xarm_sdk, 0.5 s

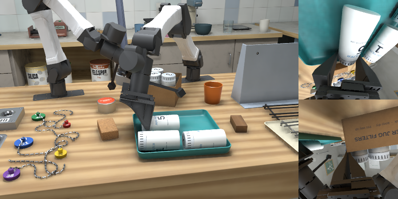R 276 8 84, 47 76 -45, -86 52 -1, 2. L 489 -55 30, 29 -29 -91, 92 -19 35, 52. Camera 1230 -277 426, -89 27 -38, 30 95 -1
right.set_servo_cartesian([275.6, 7.7, 84.0, -178.7, 63.5, -120.0])
right.set_gripper_position(23)
left.set_servo_cartesian([488.6, -55.0, 29.7, 159.0, 12.2, 73.9])
left.set_gripper_position(584)

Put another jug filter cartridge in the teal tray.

right.set_servo_cartesian([275.6, 7.6, 84.0, -178.6, 63.5, -120.0])
right.set_gripper_position(0)
left.set_servo_cartesian([492.1, -61.0, 30.3, 158.3, 13.2, 73.6])
left.set_gripper_position(569)
